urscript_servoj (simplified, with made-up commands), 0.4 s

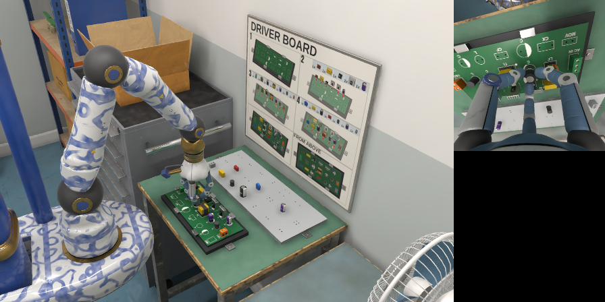R joints 2 14 15 130 -5 36 -42, 387 74 45, 0 1 -100, 52 86 1, 20, tips 0 -17 147, 17 10 147, -16 9 147. Torso joints 469. Base. Camera 92 -901 879, 32 77 -55, 92 -38 -1
servoj([0.0324, 0.2418, 0.2683, 2.2758, -0.0881, 0.6290, -0.7296])
rq_move(219)
set_thumb([0.000, -0.017, 0.147])
set_index([0.017, 0.010, 0.147])
set_middle([-0.016, 0.009, 0.147])
set_torso([0.469])
set_base([0.000, 0.000, 0.0000])

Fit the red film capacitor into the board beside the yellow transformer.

rq_move(204)
set_thumb([0.000, -0.022, 0.147])
set_index([0.019, 0.011, 0.147])
set_middle([-0.019, 0.011, 0.147])
